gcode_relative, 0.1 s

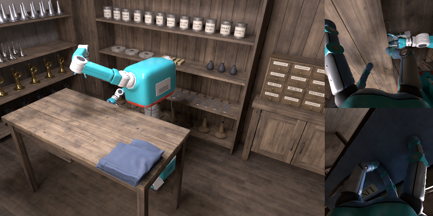R 321 244 703, -11 92 -38, -4 38 93, 0, tips 0 -8 123, 79 0 120, 0 2 120, -79 0 120. L 418 309 1019, -1 0 -100, 60 -80 0, 45, tips 0 29 123, 96 0 108, 0 -30 123, -96 0 108. Base. Camera -1118 1396 1774, 50 -70 -50, -80 -60 3

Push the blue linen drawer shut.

T1 G91 G1 X1.2 Y-5.9 Z0.1
